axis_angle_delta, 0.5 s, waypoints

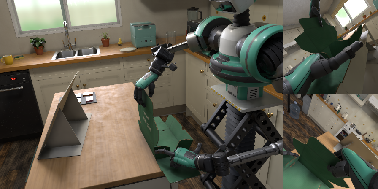R 421 -24 1067, 2 1 -100, 98 20 2, 0, tips 16 47 122, 21 60 124, 3 57 124, -13 57 121, -28 59 110. L 354 143 851, 34 -46 -82, -57 60 -57, 0, tips 122 -26 43, 21 -42 64, 6 -40 64, -17 -135 105, -24 -37 54. Base. Camera 602 919 1516, -16 -91 -39, -98 20 -8

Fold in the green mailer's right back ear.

right position: 0.0 -0.1 -0.4; rotation: -0.15 0.84 -0.52 0.6; thumb: 0.0 1.8 -0.9; index: -0.1 -0.8 -0.3; middle: 0.1 -1.2 -0.6; ring: 0.0 -0.2 0.0; little: 0.0 0.0 0.0
left position: 0.9 -1.5 -1.4; rotation: 0.42 0.37 -0.83 0.9; gripper: 0.0; thumb: 0.0 -0.1 0.0; index: 0.0 0.0 0.0; middle: 0.0 0.0 0.1; ring: 0.0 -0.2 -0.1; little: 0.0 -0.1 0.1
